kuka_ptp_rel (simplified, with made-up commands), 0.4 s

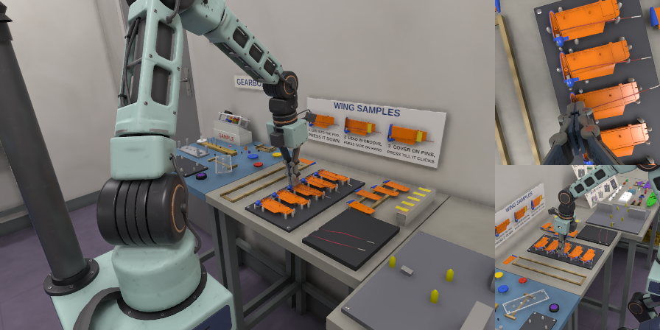R joints -44 25 -36 110 19 41 -1, 506 119 33, 16 0 -99, 1 -100 0, 0. Torso joints 205. Base. Camera -116 -423 423, 59 71 -38, 75 -66 -7

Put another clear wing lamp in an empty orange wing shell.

PTP_REL {A1 -6.07, A2 -1.12, A3 -3.38, A4 2.39, A5 -4.63, A6 -3.98, A7 6.48}
GRIP(15.0)
